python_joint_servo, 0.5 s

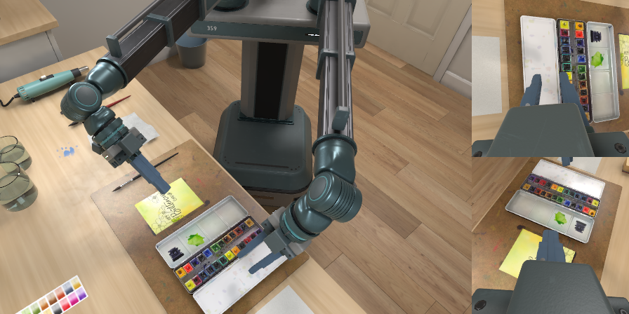R joints 17 138 164 47 -84 -85, 798 -213 106, 31 67 -67, 91 -42 1, 0. L joints -4 218 224 31 -80 -37, 924 -14 65, 13 -52 -84, -64 -69 33, 26. Torso joints 558. Camera 1222 -11 735, -64 -7 -76, -11 99 1
right.servo_j([0.293, 0.138, 0.164, 0.829, -1.465, -1.485])
right.gripper.move(0.000)
left.servo_j([-0.070, 0.218, 0.224, 0.546, -1.402, -0.645])
left.gripper.move(0.026)
torso.move(0.558)

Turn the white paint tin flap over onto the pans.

right.servo_j([0.288, 0.135, 0.161, 0.829, -1.461, -1.482])
left.servo_j([0.015, 0.221, 0.227, 0.764, -1.427, -0.691])
